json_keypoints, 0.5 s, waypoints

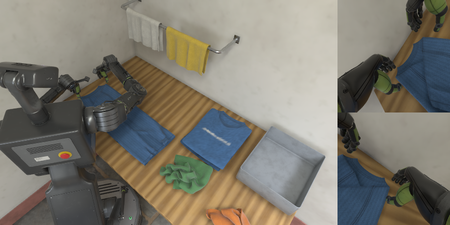R 636 -165 897, 2 1 -100, 81 59 2, 50, tips 15 14 124, 21 79 125, 4 80 126, -13 80 122, -28 82 109. L 529 -7 892, -1 0 -100, -99 -14 1, 49, tips 15 -15 124, 21 -79 125, 4 -79 125, -13 -80 122, -27 -82 110. Base. Camera -589 -350 1924, 63 -13 -76, -21 -98 0
{"right": {"points": [634.1, -165.6, 1016.9, 608.1, -185.2, 896.3, 664.6, -144.0, 897.7], "thumb": [15.0, 14.5, 124.4], "index": [21.0, 79.3, 125.5], "middle": [4.0, 79.5, 125.6], "ring": [-12.8, 80.2, 121.9], "little": [-27.7, 82.2, 109.3]}, "left": {"points": [530.2, -7.0, 1012.2, 494.7, -12.3, 892.6, 563.3, -2.5, 891.9], "thumb": [14.6, -14.8, 124.1], "index": [20.8, -78.9, 125.2], "middle": [3.8, -79.1, 125.5], "ring": [-12.6, -79.6, 121.9], "little": [-27.1, -81.8, 109.6]}, "base": [0.0, 0.0, 0.000]}

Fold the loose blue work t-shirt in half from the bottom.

{"right": {"points": [632.9, -170.3, 988.9, 605.0, -191.2, 868.2, 665.3, -147.3, 869.7], "thumb": [14.9, 12.0, 124.4], "index": [21.0, 81.8, 125.5], "middle": [4.0, 81.6, 125.6], "ring": [-12.8, 82.3, 121.9], "little": [-27.8, 84.4, 109.3]}, "left": {"points": [533.4, -4.5, 985.1, 496.2, -12.2, 865.3, 569.4, 1.6, 864.8], "thumb": [15.5, -12.1, 124.1], "index": [20.8, -80.9, 125.2], "middle": [3.7, -81.8, 125.5], "ring": [-12.6, -82.1, 121.9], "little": [-27.1, -82.8, 109.6]}, "base": [0.0, 0.1, 0.001]}
